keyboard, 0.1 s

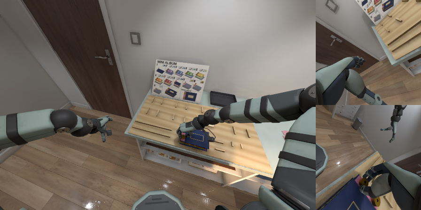R 145 549 297, -1 100 -1, -99 -1 15, 17, tips 12 23 104, 20 52 105, 5 53 105, -8 35 48. L -270 500 307, -1 100 -1, 7 -1 -100, 81, tips 13 25 94, 18 -104 95, 4 -105 96, -11 -105 93. Base. Camera 617, 0 71 71, 100 0 0

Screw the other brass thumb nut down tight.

R> d1 e12 x15
